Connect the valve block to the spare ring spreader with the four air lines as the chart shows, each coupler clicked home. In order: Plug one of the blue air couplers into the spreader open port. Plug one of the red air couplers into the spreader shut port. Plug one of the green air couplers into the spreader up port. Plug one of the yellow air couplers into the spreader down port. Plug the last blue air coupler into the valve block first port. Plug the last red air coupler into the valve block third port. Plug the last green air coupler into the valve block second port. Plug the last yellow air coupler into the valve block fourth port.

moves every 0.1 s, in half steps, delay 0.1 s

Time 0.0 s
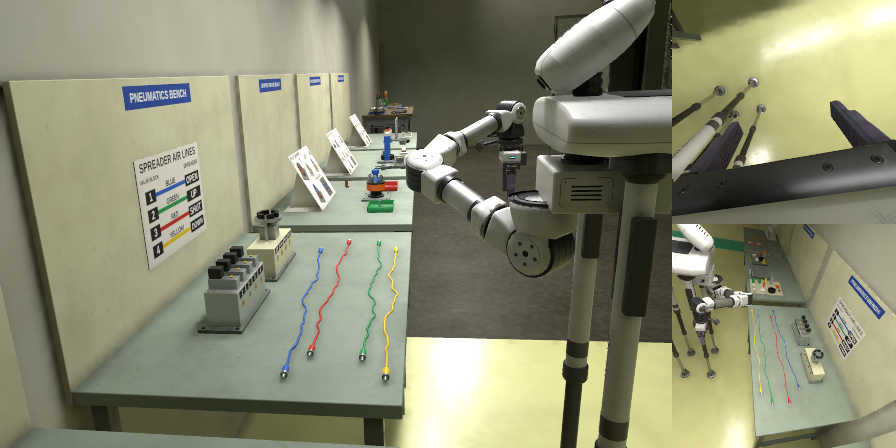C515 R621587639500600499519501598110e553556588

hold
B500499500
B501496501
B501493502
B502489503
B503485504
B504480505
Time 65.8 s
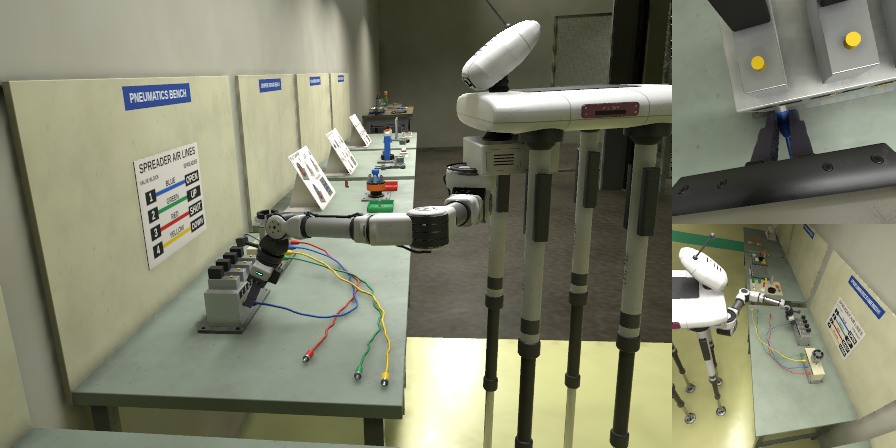C515 R438638580456590506514500599015e547580543

hold
hold
hold
hold
R502498499
R508492499
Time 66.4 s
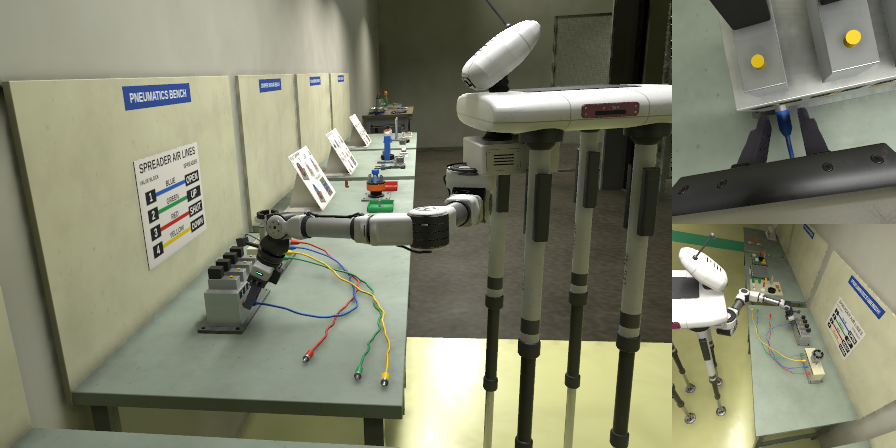C515 R438637580456590507514500599035e548580543

R516484496500496500500
R529472487500488500500
R543462479500480500500
R555454466500466500500e548454484
R559456455499456498500
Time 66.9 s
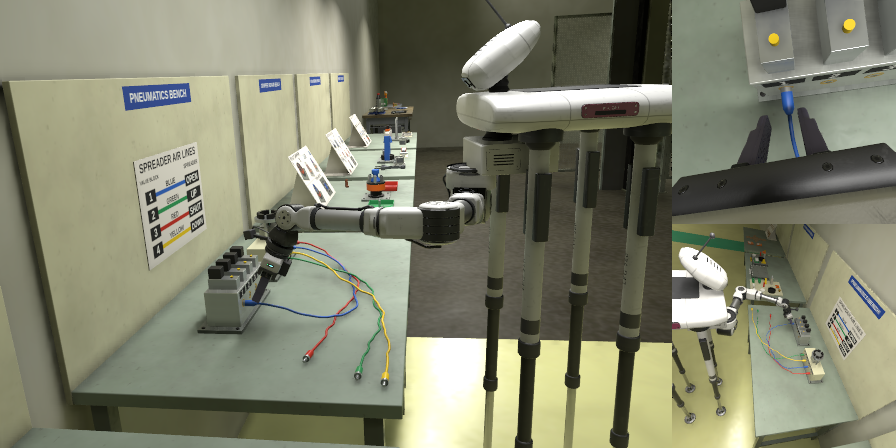C515 R447630575456590500499500600035e556574540

R562462446499450498500
R562472437502446499500
R559482429502444499500e550472490
R555492424500444500500e543470495
R551504422499444498500
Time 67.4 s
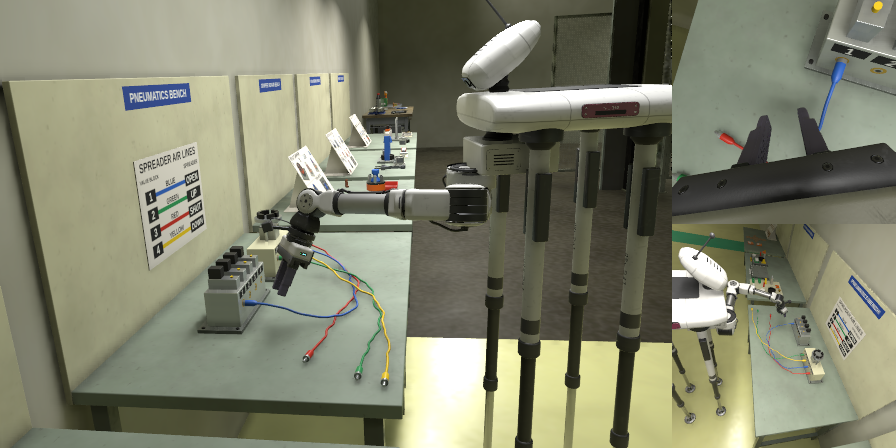C515 R462623559461590480453500588035e569565537

R550512418501444497500
R544522420502444499500
R541532424500446500500e516504496
R536544430500446500500e507506497
R532550437500450500500e499510498
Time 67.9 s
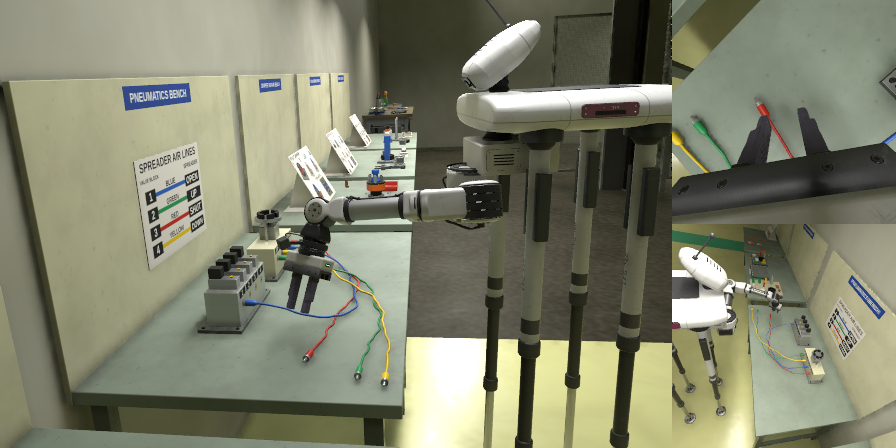C515 R474630539476590464417500556035e574565536

R523554453500458500500
R515546470500468500500
R508534483500480500500
R503520492
R501510497500498500500
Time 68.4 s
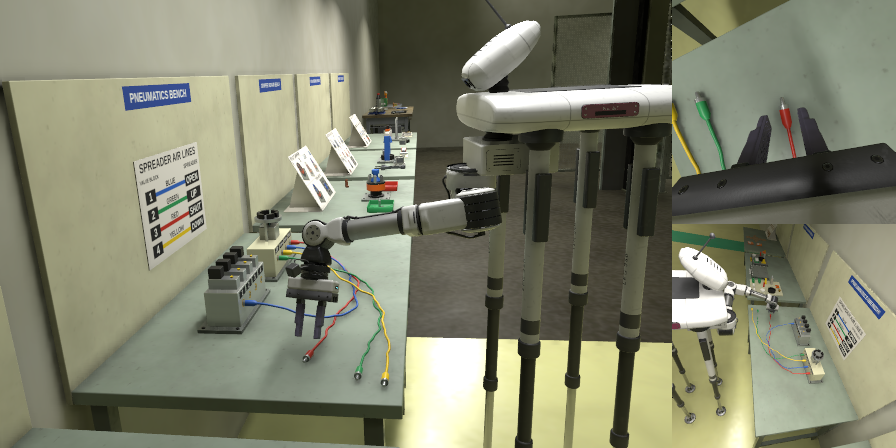C515 R478640532485590460406500533035e573570536

hold
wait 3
R498498501
hold
hold
R498502501
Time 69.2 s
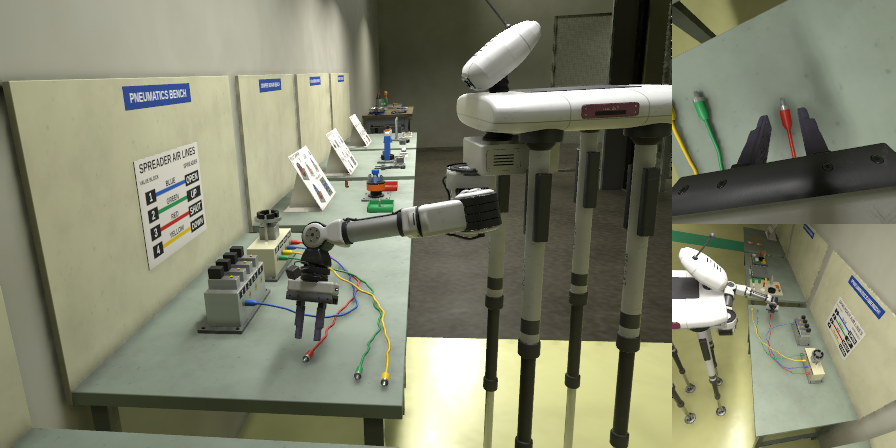C515 R478640532485590460406500533035e573570536

R498506501
R500512500
R499520498
R499528498
R499534498501498497500
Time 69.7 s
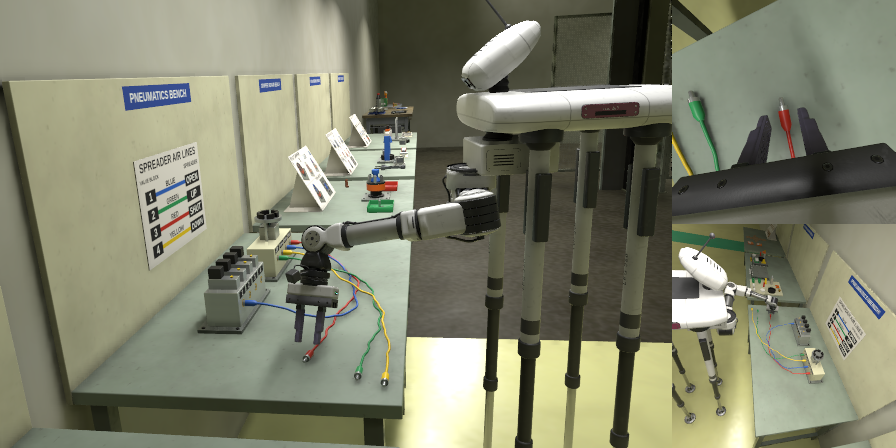C515 R477644532485590460406500533035e572572535

R501532497e491514499
R501526497500500500500e496506500
R501520497
R500514500
R500508500
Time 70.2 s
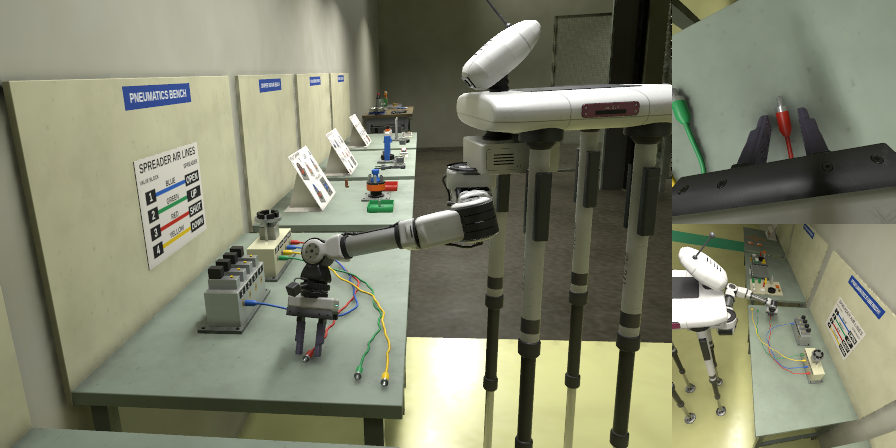C515 R478650531486591460406500533035e571575535

hold
hold
R500500500500500500466
hold
hold
hold
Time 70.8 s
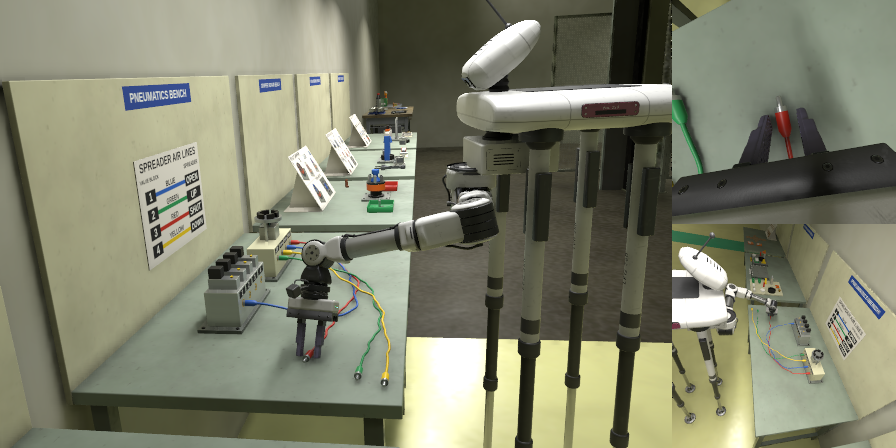C515 R478651531486591460406500533025e571575535

hold
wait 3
R499490503
R498478505500502500500
R498458516500508500500
R496442532500516500500
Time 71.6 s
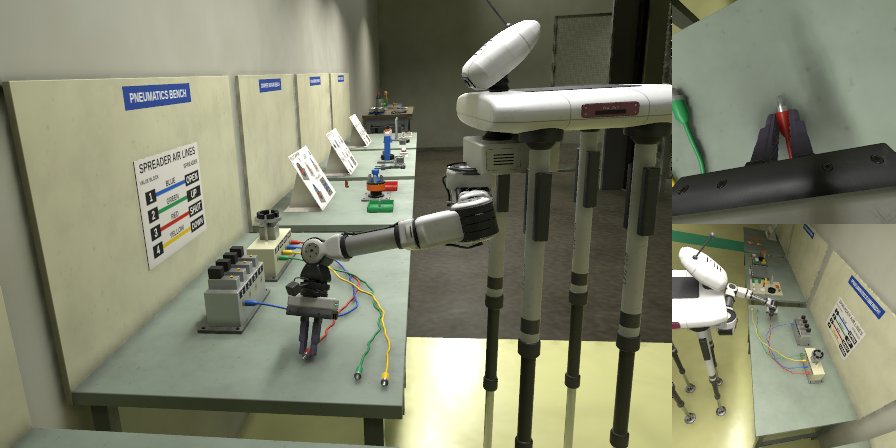C515 R477648532486591460406500534015e572573535

R492432553500528500500e507460506
R489430572499540498500e509456507
R486442589499550498500e505468507
R482458601502556499500e500482504
R478474607502558499500e489490505
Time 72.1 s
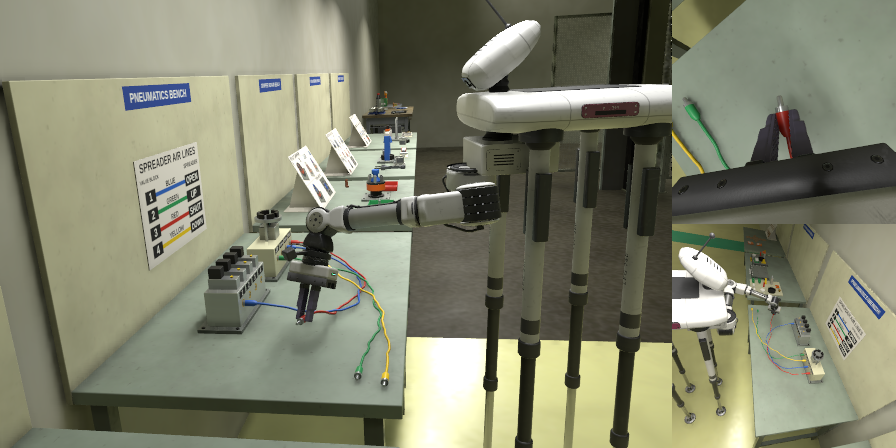C515 R474632549474591466422501562015e573565537

R477484610500558500500e482498503
R473494611500558500500e470506506
R472502612502556499500e462510508
R467508612502556499500e453512511
R464512609500558500500
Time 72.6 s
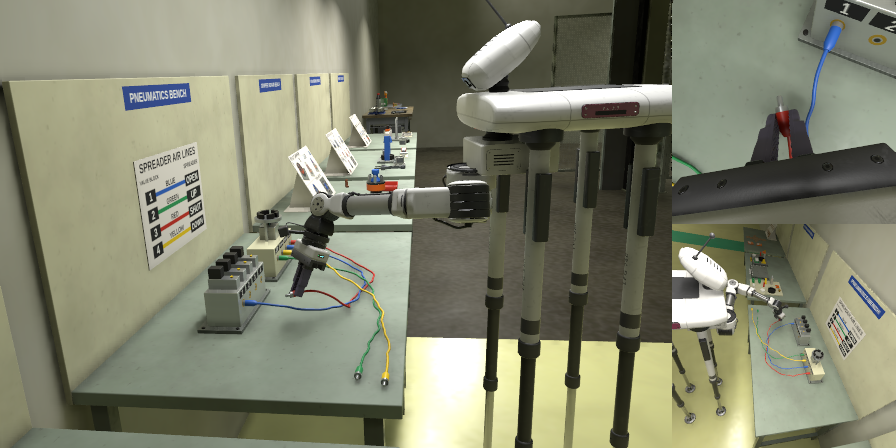C515 R468629574462591482458500591015e567565538

R456518601500556500500
R450522593500552500500e435528521
R449524578502544499500e441526521
R450522561501534502500e447524523
R458520540501520502500
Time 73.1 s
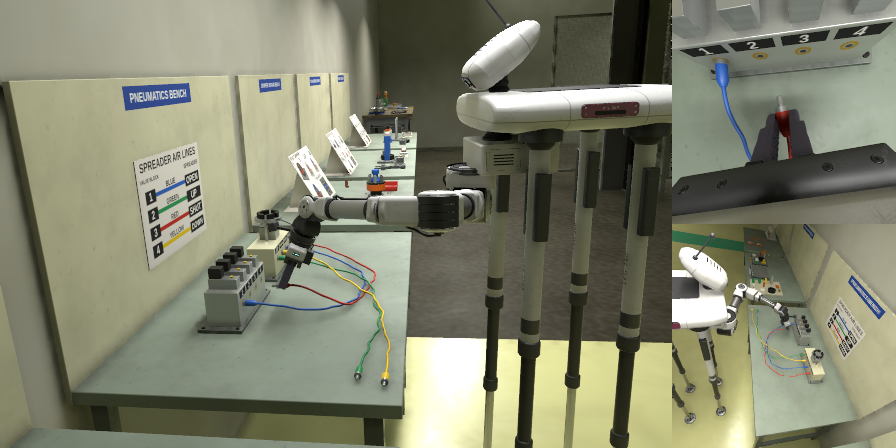C515 R455634601459591503507500600015e548572544

R466514523500510500500
R479508511
R487504505
hold
hold
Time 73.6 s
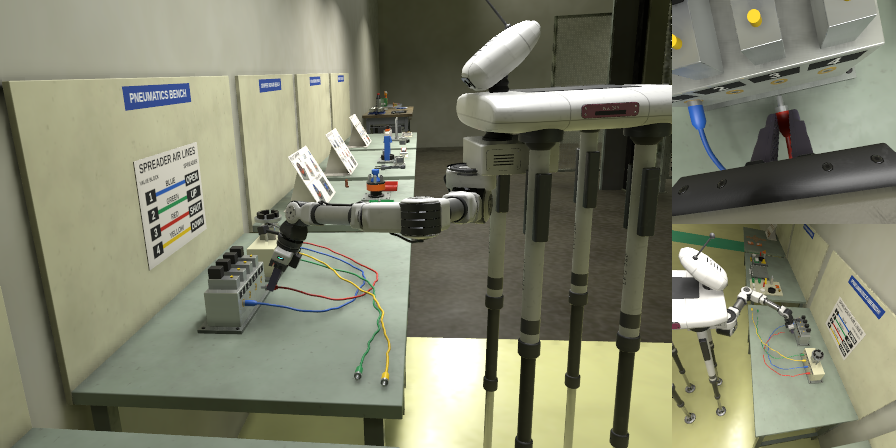C515 R448637606459591506514500599015e543575546

hold
hold
hold
R501500497
hold
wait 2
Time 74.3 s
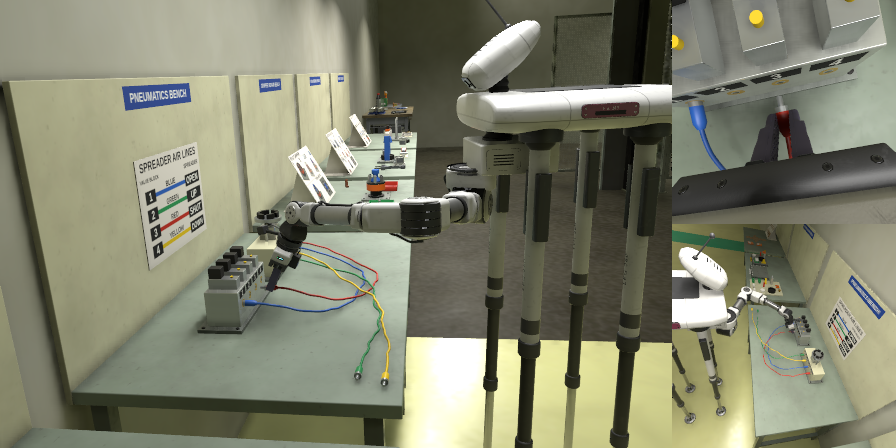C515 R448637605459591506514500599015e543575546

R499500503
R497500503501500502500
R495500504
R493500505
R490500507
R489500505501500502500
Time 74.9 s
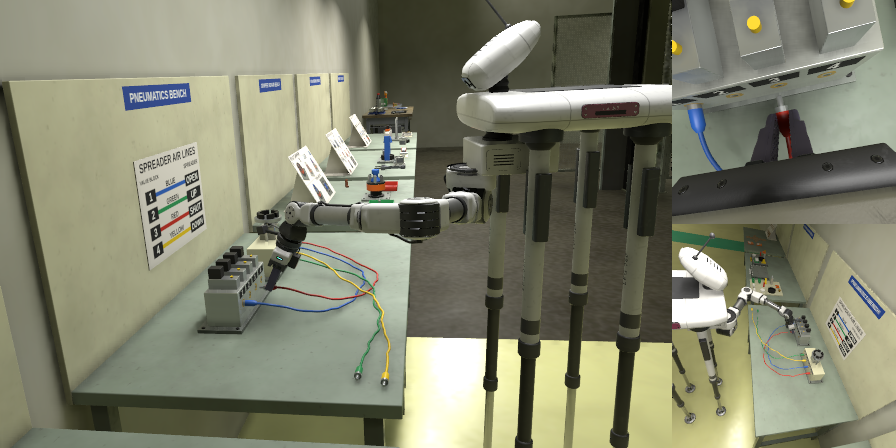C515 R447637606458591506514500599015e542575547

R489500505
R488500503
R488500503
R490500502
R490500502
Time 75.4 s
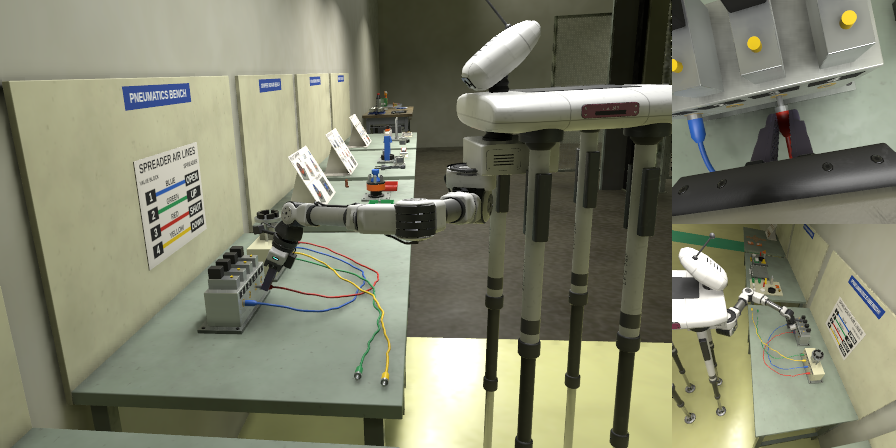C515 R444637607457590506514500599015e540576548

R488500503
R486500502e489494509
R484500503
R484500503
R480500504
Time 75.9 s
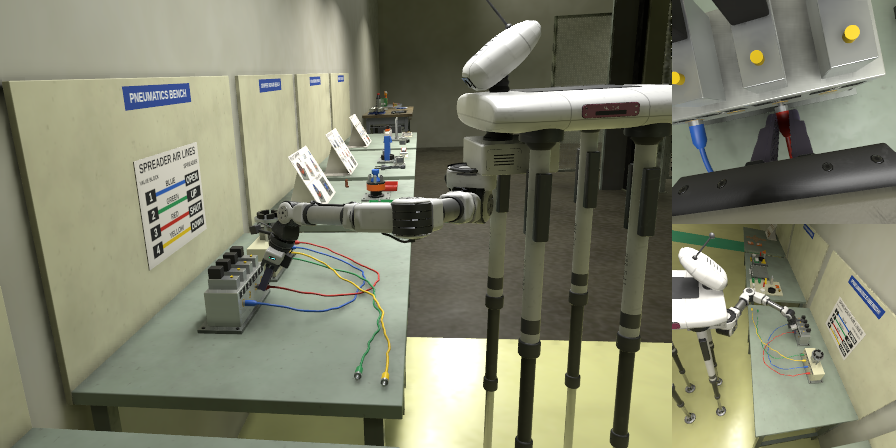C515 R443637607458591506514500599015e538575549

R478500505
R482500503
hold
R482500503
R484500503
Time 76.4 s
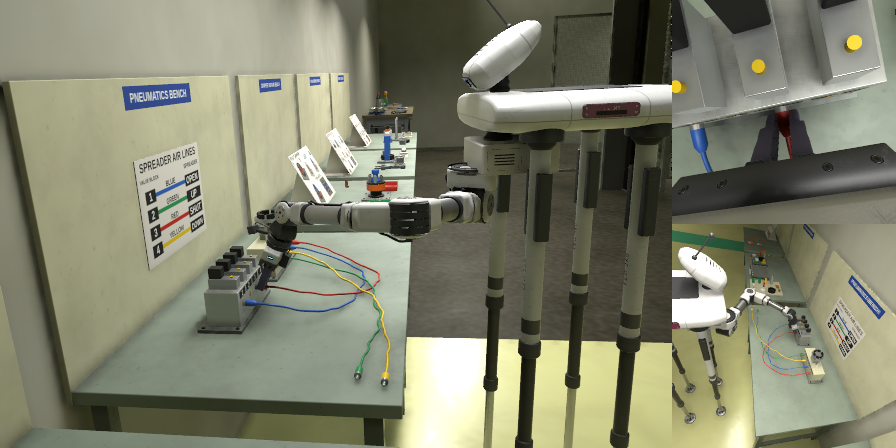C515 R442637607459591506514500599015e537575550

R490500502
R494500501
R498500501
R503500501
R506500499
hold
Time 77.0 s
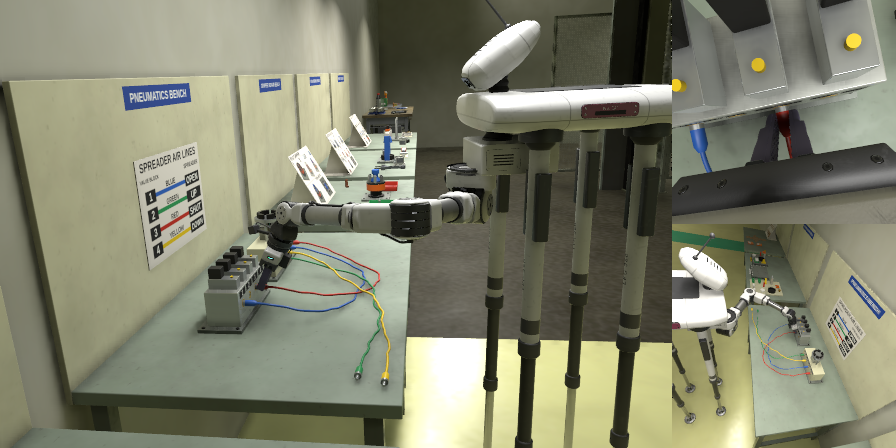C515 R442637607457590506514500599015e539576549

hold
hold
R500498500500500500500
hold
hold
R502498499
